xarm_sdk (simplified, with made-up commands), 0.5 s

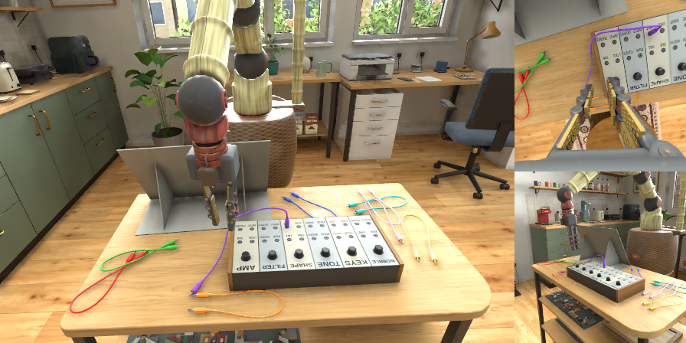R 681 -81 176, -14 3 -99, 18 98 0, 26. Base. Camera 1210 -8 576, -88 1 -48, 3 100 -4
arm.set_servo_cartesian([680.7, -81.4, 176.1, 179.8, -8.0, 169.7])
arm.set_gripper_position(165)
base.move(0.0, 0.0, 0.0)

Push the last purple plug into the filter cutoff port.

arm.set_servo_cartesian([722.2, -160.9, 103.8, 180.1, -1.2, 128.9])
base.move(0.0, 0.1, 0.0)
